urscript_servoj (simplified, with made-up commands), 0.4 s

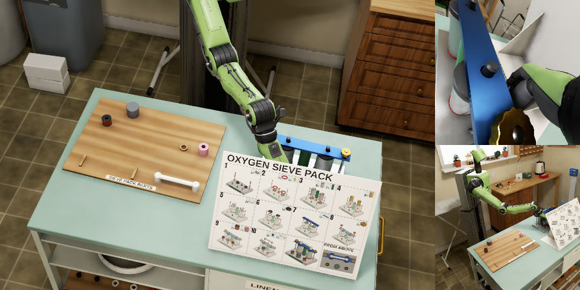R joints 47 -3 58 -68 -11, 721 -119 50, 1 -7 -100, 98 19 0, 36, tips 15 21 124, 24 72 126, 6 72 125, -10 40 65. Torso joints 706. Base. Camera 1633 -705 1500, -58 25 -78, 35 94 4
servoj([0.8208, -0.0582, 1.0154, -1.1937, -0.1872])
rq_move(160)
set_thumb([0.015, 0.021, 0.124])
set_index([0.024, 0.072, 0.126])
set_middle([0.006, 0.072, 0.125])
set_ring([-0.010, 0.040, 0.065])
set_torso([0.706])
set_base([0.000, 0.000, 0.0000])

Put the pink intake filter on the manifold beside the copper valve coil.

servoj([0.8315, -0.0575, 1.0839, -1.2726, -0.1867])
rq_move(147)
set_thumb([0.015, 0.019, 0.124])
set_index([0.024, 0.074, 0.125])
set_middle([0.006, 0.075, 0.125])
set_ring([-0.010, 0.041, 0.065])
